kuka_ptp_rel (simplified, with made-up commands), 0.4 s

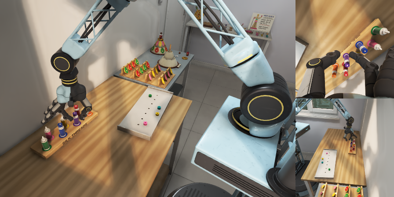R joints -10 43 17 98 -17 40 -13, 707 270 125, 1 2 -100, 66 75 2, 26, tips 0 -26 176, 30 124 157, 0 23 178, -30 124 157. Torso joints 545. Camera 94 637 713, 44 -69 -58, -81 -58 6

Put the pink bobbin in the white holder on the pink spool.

PTP_REL {A1 3.78, A2 -5.76, A3 -1.21, A4 11.88, A5 0.95, A6 -6.38, A7 1.01}
GRIP(25.7)
